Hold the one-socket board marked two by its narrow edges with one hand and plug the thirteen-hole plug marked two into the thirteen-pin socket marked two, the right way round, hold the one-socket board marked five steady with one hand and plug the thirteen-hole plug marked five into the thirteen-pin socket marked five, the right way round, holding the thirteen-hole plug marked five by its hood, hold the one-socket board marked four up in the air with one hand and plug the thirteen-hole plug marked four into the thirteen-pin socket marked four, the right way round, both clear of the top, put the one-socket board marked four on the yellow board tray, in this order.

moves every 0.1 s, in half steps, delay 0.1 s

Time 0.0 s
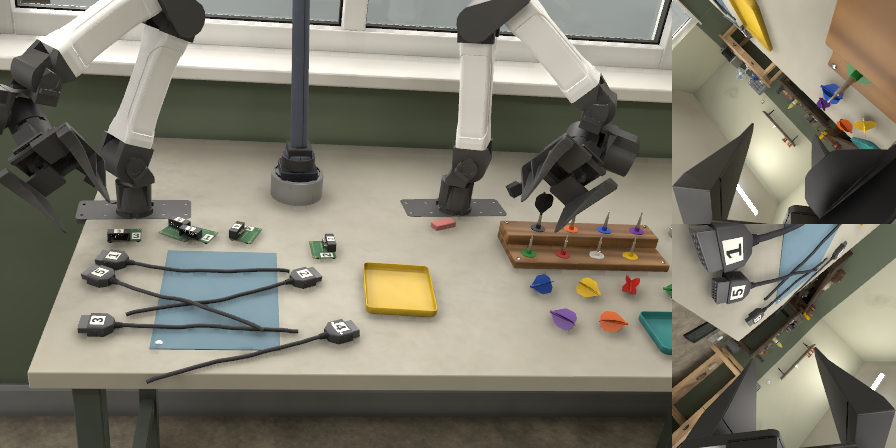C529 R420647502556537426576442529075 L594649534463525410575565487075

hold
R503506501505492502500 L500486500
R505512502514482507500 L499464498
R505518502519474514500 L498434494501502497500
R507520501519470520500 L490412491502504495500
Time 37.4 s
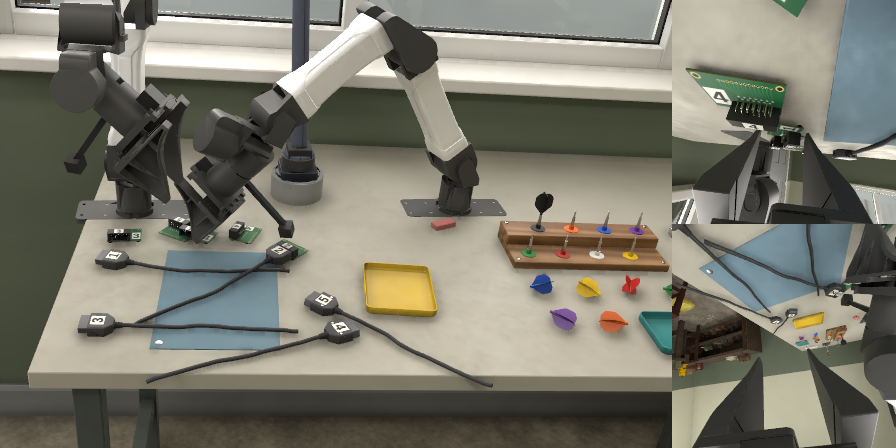C529 R453631497575565492513496599058 L457673542438575523472506404055

hold
L501508497502500499460
L501508497502500499460
L500506496499498498460
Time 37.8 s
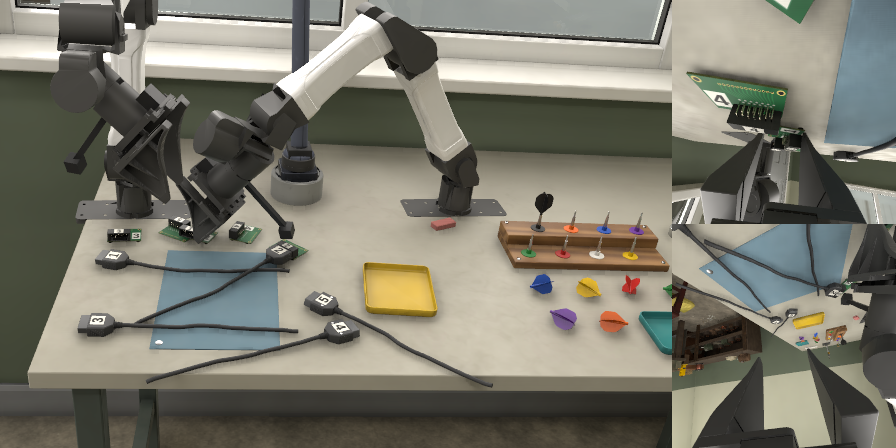C529 R453631497575565492513496599058 L458674542438575524472507404041

L500506496499498498490
L501508493499498498490
L501506497499500498490
L505492496
L510468492
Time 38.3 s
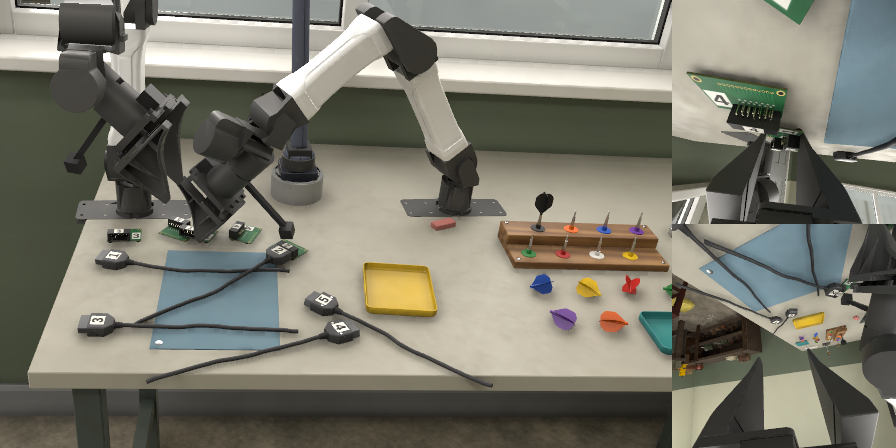C529 R453631497575565492513496599058 L458673542439575524472508404041

L517440484498496501500
L526412465497488503500
R505506513502498499500 L537402443497480503500
R511516532 L548410428497474503500
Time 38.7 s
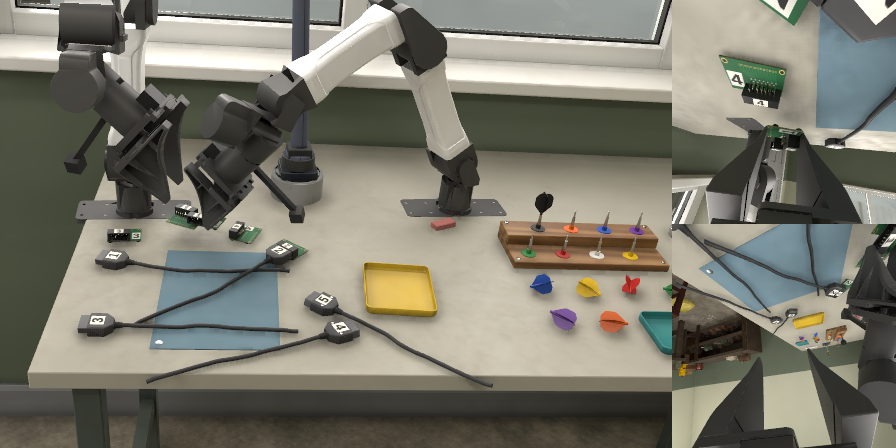C529 R453631498575565493513496599058 L464661536438576519479508402041

R518528553500500500500 L559428419498470501500
R524538568 L566444414498468501500
R523540566 L558456421498472501500
R519538551 L547464437498476501500
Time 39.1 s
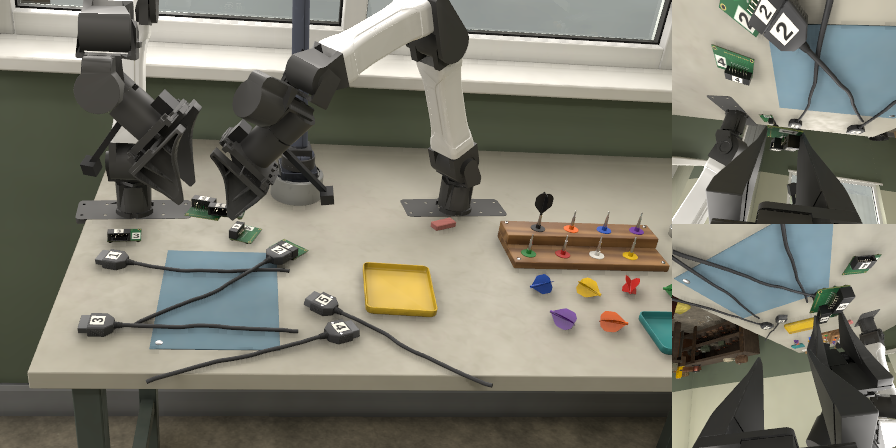C529 R457638509576565493513496599058 L475650521436576506499507400041

R511526532 L530472459498484501500
R504514516 L515480479499492503500
hold
hold
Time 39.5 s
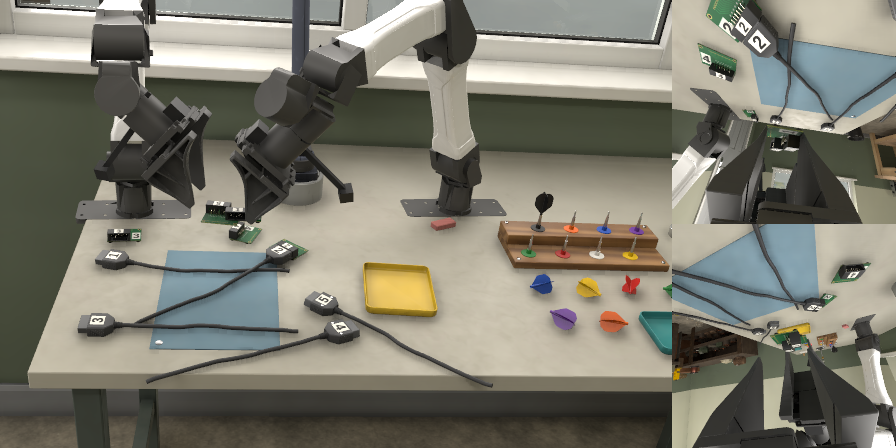C529 R458641513576565493513496599058 L480648516436577502506508400041

hold
R512514502502500499497
R522526501501498497500
R528532504501496497500
R525530503
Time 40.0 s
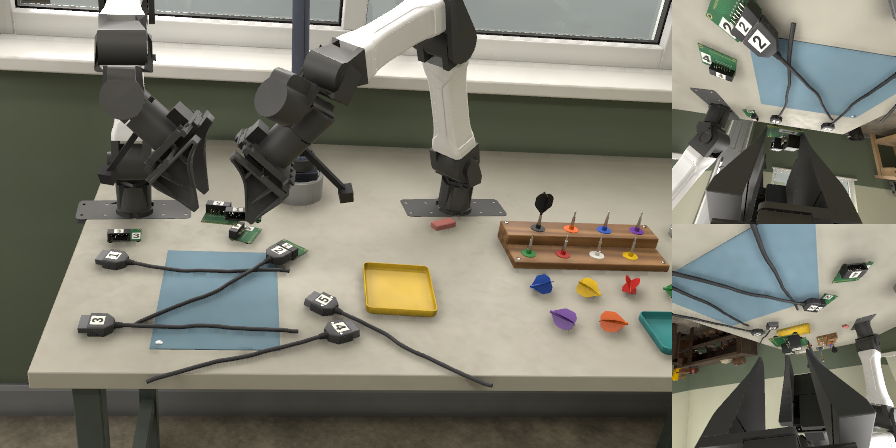C529 R461644513577564494512495599055 L480648516436577502506507400041

R520526500
R513522501500500500500
R507514501
R503508501
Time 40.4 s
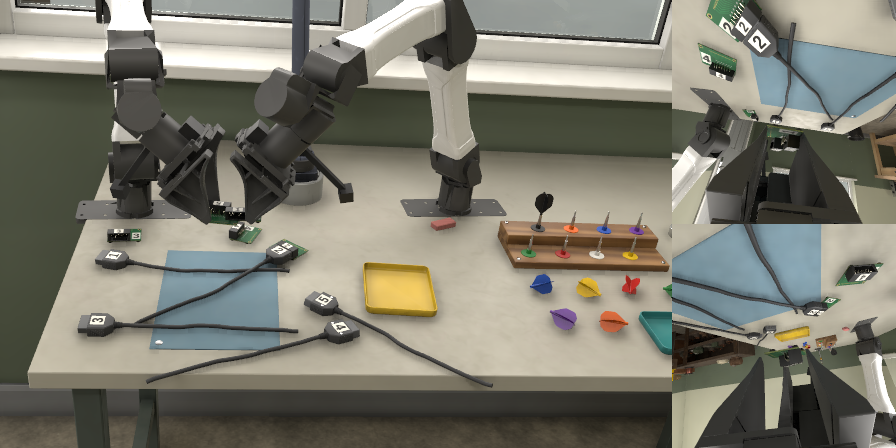C529 R465648514577563495511495599055 L480648516436577502506507400041

hold
R500502500500500500460
R500502500500500500460
R501502502500498500460
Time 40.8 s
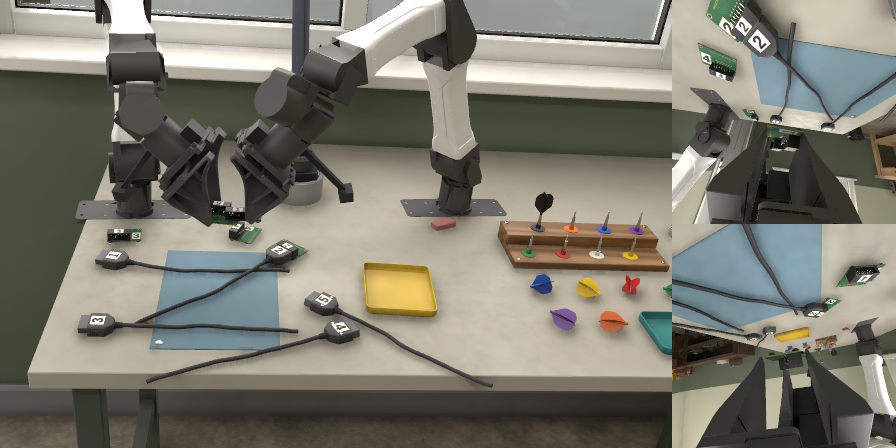C529 R465649513577563494511495599041 L480648516436577502506507400041

R501502502500498500490
R501502502500498500490
R501502502500498500490
R498504501501500502500 L503492501500500500500
R486510497499504509500 L525506509507496491500
R473518492498508516500 L551524518513492479500
R458526487499512524500 L577534528519490468500
R442534485498514531500 L604542541527488456500
R426540484499518539500 L628546552534484447500
R410546482498522546500 L654552567541482437500
R394552480497526555500 L679556581547480426500
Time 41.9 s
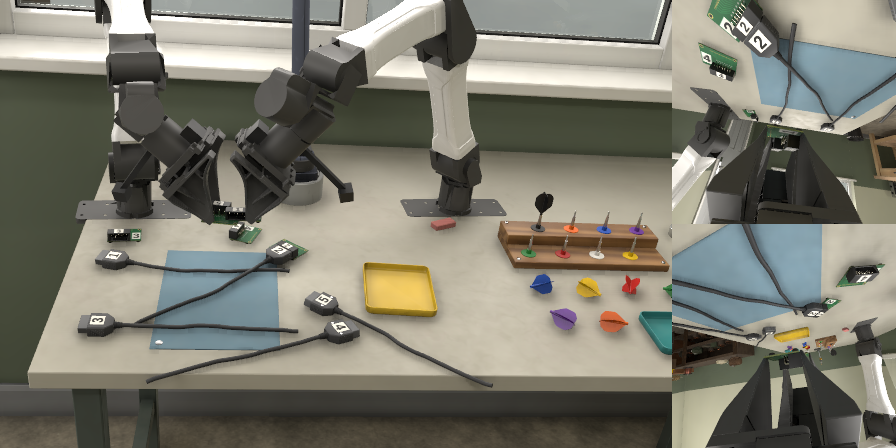C529 R464649513576564494512496599040 L481649515438578501508508401041

R380558477498530562500 L700560594552478417500
R378558478498530562500 L703560597553478415500
R378558478498530562500 L703558597
hold
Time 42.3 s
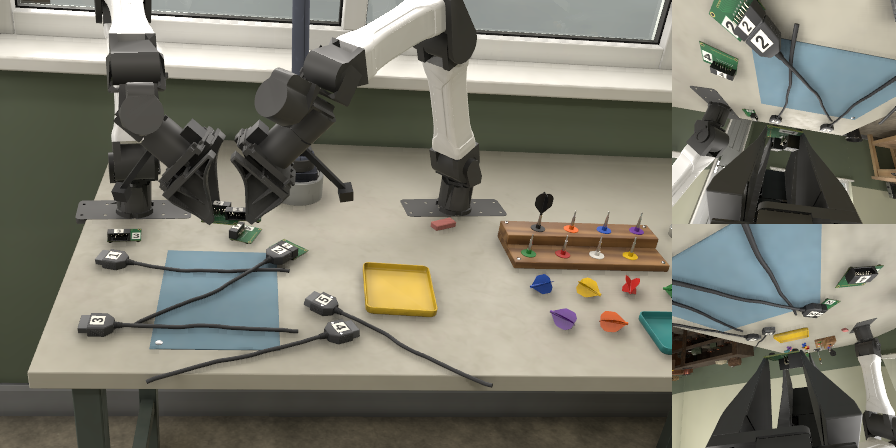C529 R464649513576565494512496599040 L482649515438578501509508401041

hold
R362562476497534571500 L728558608560480405500
R346566474498536577500 L752558619565478397500
R332568471496540584500 L774556634572476387500
R316572471497542590500 L795554649579474378500
R301574471497546597500 L816550664586474368500
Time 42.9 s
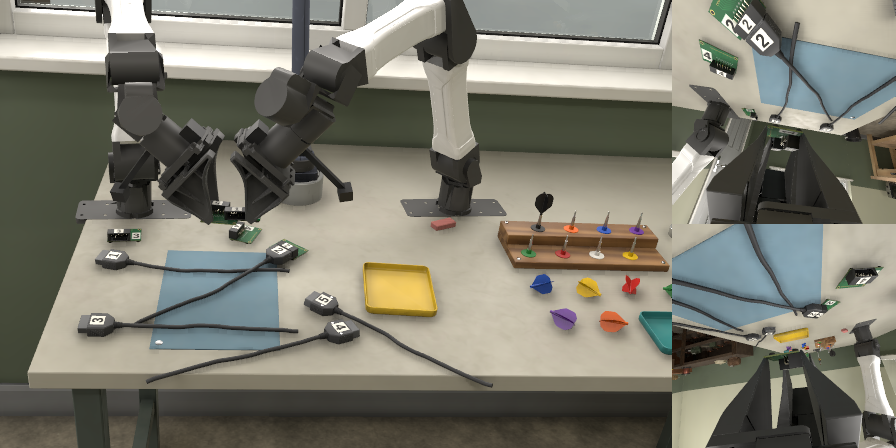C529 R462650513575566493512496599040 L482650515439579500511509401042

R293574472496546604500 L832546675589476361500
R308568472495542597500 L810536673586478368490
L667494612552494428469
hold
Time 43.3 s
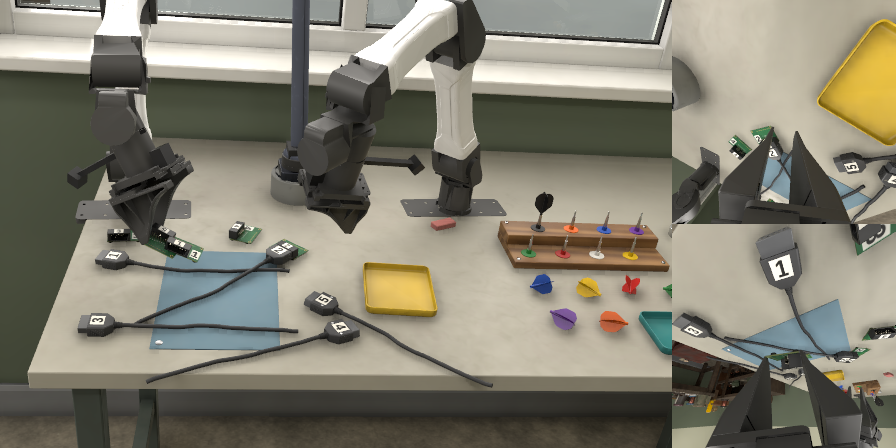C529 R439659508541589480531507595040 L522657536487595530534533412005

L519486518506504489500
hold
L503494503
hold
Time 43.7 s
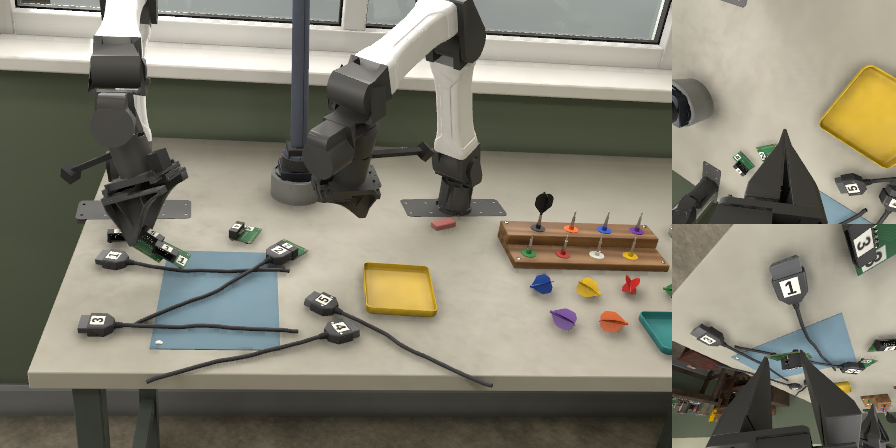C529 R437659508537591480532508594040 L524656538492594533535534413000

R500500500500500500500 L500500500500500500500
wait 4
R507496501498498496500 L483496490494502511540
R514494503500498494500 L464492481486506523540
R523490503500496489500 L451488471481506532540
R532486504498496486500 L445486467480506535532
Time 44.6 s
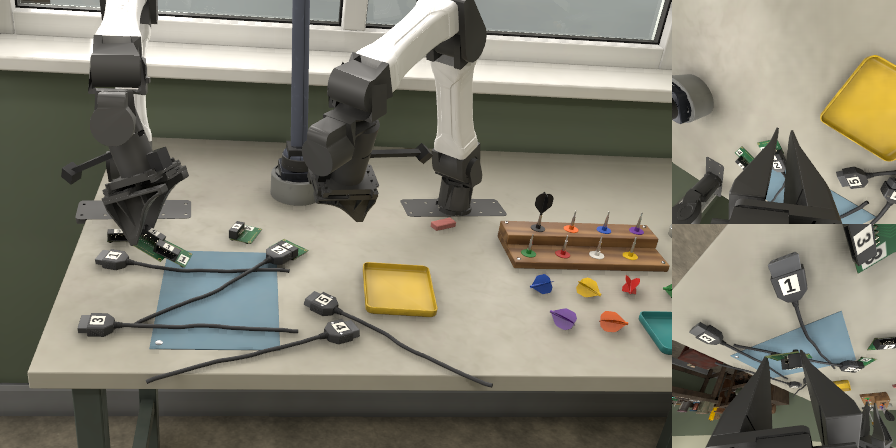C529 R438659509540590480531507595040 L520655535483594528530532410037

R540478503496494480500 L443484468480506535500
R545474503494494476500 L443482468478506535500
R550474505496492476500 L446480469481506536500
R556472505495492474500 L446480471481506538500
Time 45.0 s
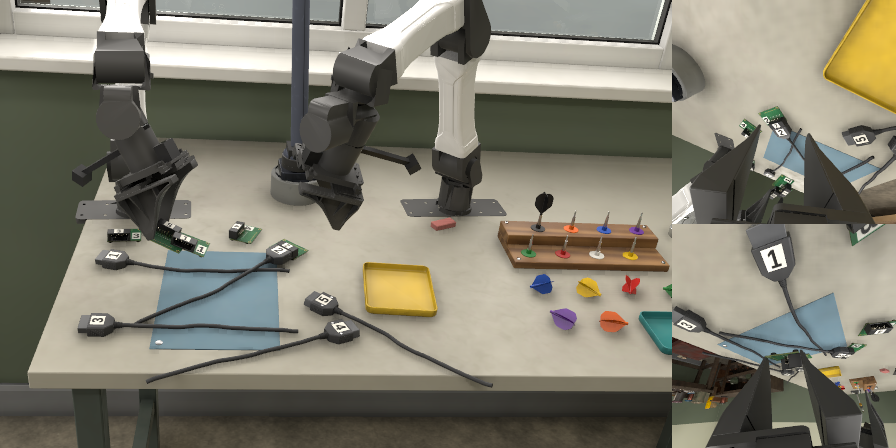C529 R446655510552583481529504596040 L509652529462591516520525405058

R556474505496492476500 L447482472483506537500
R551476502496492476500 L446484471483504537500
R543480504498492479500 L447484468483502537500
R535482505497494482500 L447484468483502537500
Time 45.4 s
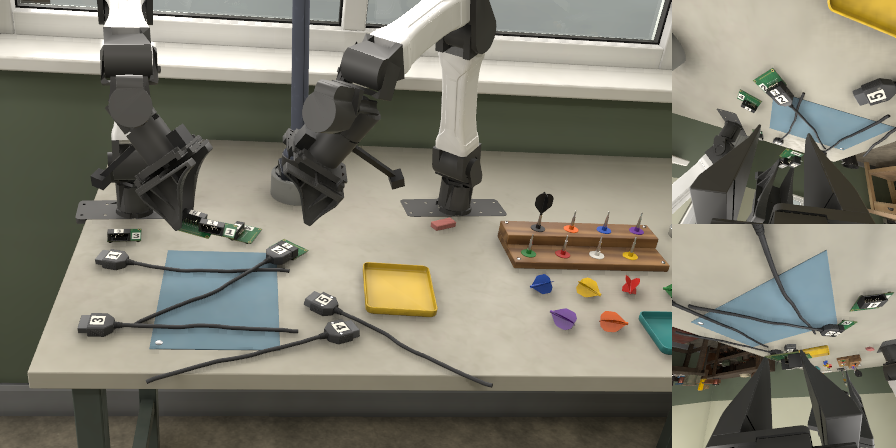C529 R456651511566573483524501597040 L498649523440580508512519402058

R530486505498496486500 L448482470485502537500
R525490503500496489500 L449482472486502539500
R515494500500498494500 L454482474487502536500
R507496501 L462484477489502531500
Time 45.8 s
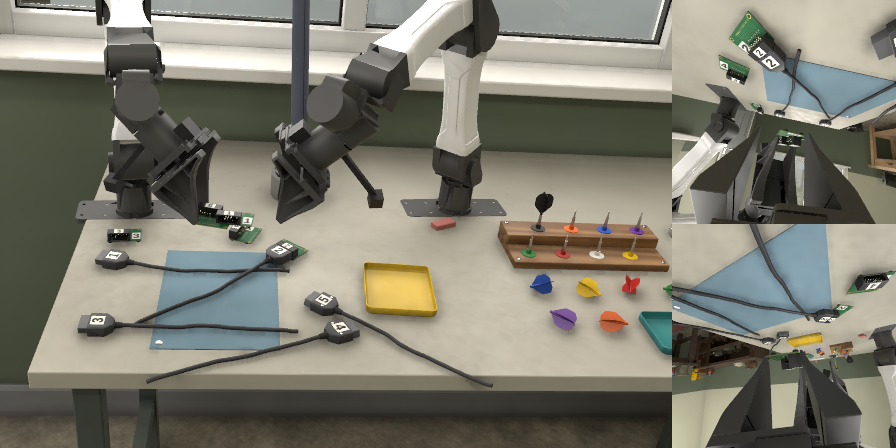C529 R461648512572568484521500598040 L488646517422563502507511401058

L477488486493502520500
hold
hold
L502498499
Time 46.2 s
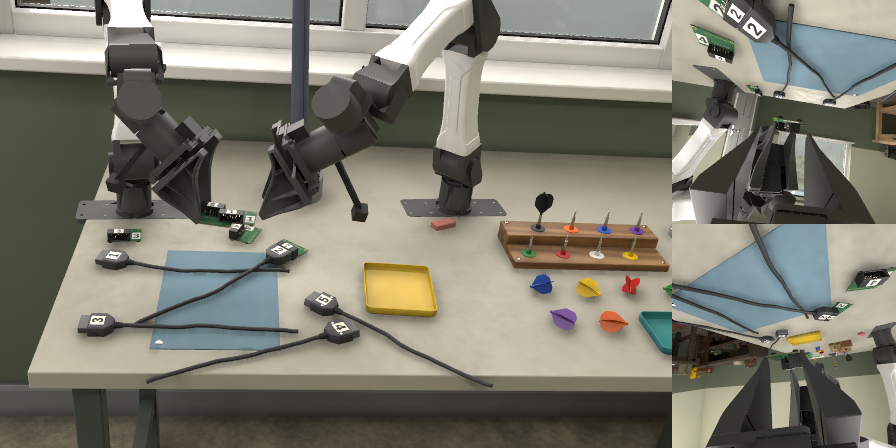C529 R461648512572568484521500598040 L484645514416554500505507400058

hold
L500500500500500500497
L488506497
L477516492501502497500
L471524493
L472524495
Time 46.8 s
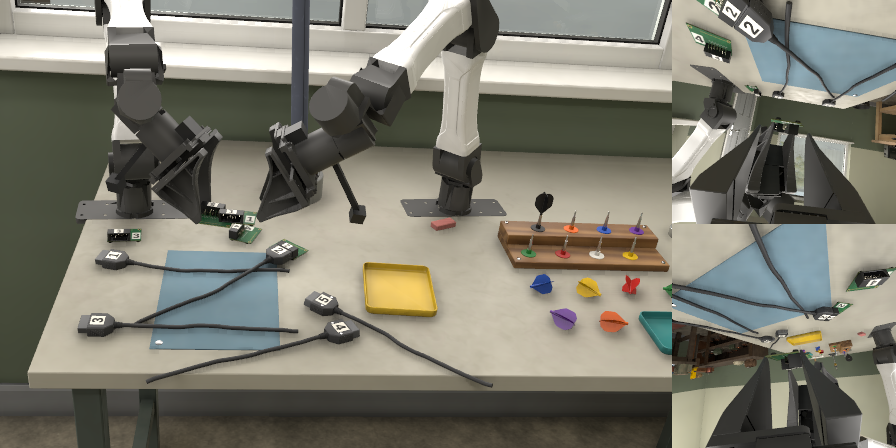C529 R461648512572568484521500598040 L481646514416554501504508400055

L480520498
L486514497
hold
hold
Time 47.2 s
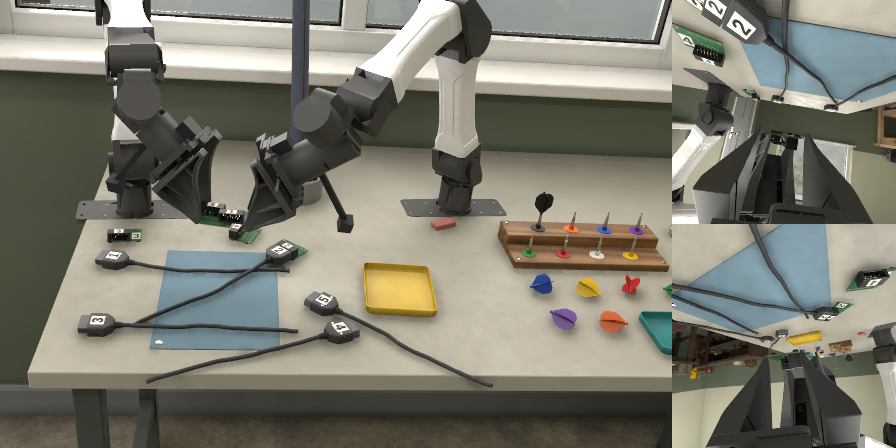C529 R461648512572568484521500598040 L478650513416554501503508400055

hold
L497504499500500500460
L497504499500500500460
L498502501499500498460
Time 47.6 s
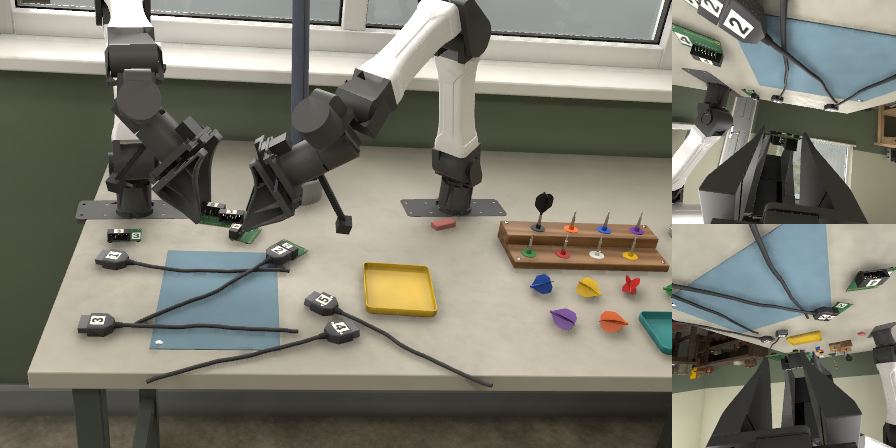C529 R461648512572568484521501598040 L478650513416554502503508400041

L498502501499500498490
L499504498499500498490
L499504498500500500490
hold
hold
L496504502
hold
hold
R503498501499498498512
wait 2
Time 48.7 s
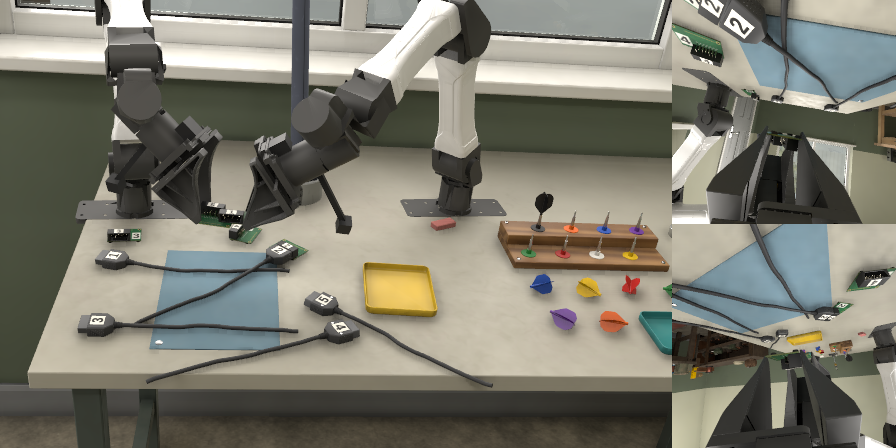C529 R461648512572568484521501598051 L478650513416554501503508400040

hold
R505500502500498496500
R507500501501496491500
R509504501502494488500
